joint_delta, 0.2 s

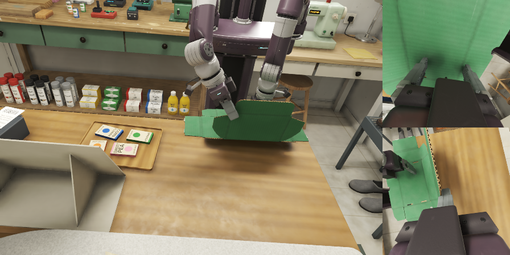R joints 3 47 20 65 44 53 -121, 581 -94 992, 10 55 -83, 99 -4 9, 0. L joints -22 41 36 89 -2 14 -65, 399 50 835, 0 1 -100, -100 -1 0, 89. Torso joints 769. Base. Camera 1263 -246 1473, -78 3 -62, -2 100 7

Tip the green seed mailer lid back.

R485428518576444497545500 L500520496486520511465501 T499 B500500500
